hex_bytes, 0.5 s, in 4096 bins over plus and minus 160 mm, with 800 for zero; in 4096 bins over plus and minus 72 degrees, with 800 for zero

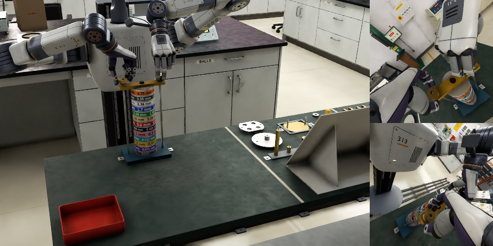R -219 487 1363, 1 100 0, 64 0 76, 38, tips 15 20 124, 24 73 126, 6 74 126, -10 40 66, -21 39 60. L -95 488 1409, -1 100 0, -24 -1 97, 38, tips 15 -20 124, 24 -73 125, 6 -74 125, -10 -40 66, -22 -39 60. Base. Camera 800, 0 43 90, 100 1 0

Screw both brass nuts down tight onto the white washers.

7FD8057F97FE7FE53AE3F7FB8348018017888018007A88018008008008008008008028007F580E803539C278017CE801800852800800844801800800800800800800800800800
